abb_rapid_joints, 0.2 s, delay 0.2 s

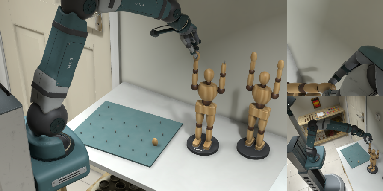R joints -5 17 98 21 -37, 667 41 409, 23 -35 -91, 83 55 0, 4, tips 15 32 125, 16 58 126, 7 44 67. Torso joints 626. Camera -395 -1052 1194, 51 67 -54, 80 -60 0
MoveAbsJ [-4.6,17.5,97.8,21.2,-37.2], vmax, fine, tool0;
g_MoveTo 4.2;
Set_thumb [14.8,32.2,124.7];
Set_index [15.8,58.4,125.8];
Set_middle [6.7,44.2,66.7];
Set_torso [625.8];

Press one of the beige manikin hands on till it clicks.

MoveAbsJ [-4.6,17.6,97.8,21.1,-37.2], vmax, fine, tool0;
g_MoveTo 11.4;
Set_thumb [14.6,26.6,124.9];
Set_index [14.6,64.5,126.1];
Set_middle [6.6,44.1,67.1];
